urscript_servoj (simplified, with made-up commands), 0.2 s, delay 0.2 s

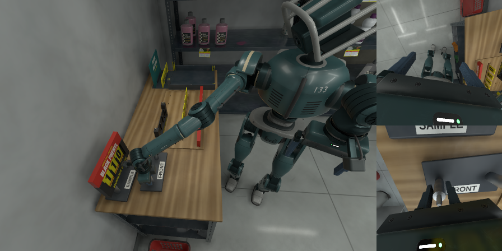R joints 86 8 125 35 63 68 -163, 583 -453 61, 0 0 -100, -83 -56 0, 32. L joints 128 26 -99 93 -55 96 -113, 409 79 419, 0 0 -100, 0 -100 0, 110. Torso joints 481. Base. Camera 772 -80 863, -54 -36 -76, -50 87 -5
right: servoj([1.5032, 0.1441, 2.1781, 0.6078, 1.0942, 1.1862, -2.8428])
right: rq_move(181)
left: servoj([2.2395, 0.4482, -1.7242, 1.6292, -0.9646, 1.6829, -1.9709])
left: rq_move(0)
set_torso([0.481])
set_base([0.000, 0.000, 0.0000])

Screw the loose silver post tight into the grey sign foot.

right: servoj([1.5041, 0.1421, 2.1780, 0.6155, 1.0984, 1.1820, -2.8265])
right: rq_move(255)
set_base([0.000, 0.000, -0.0001])
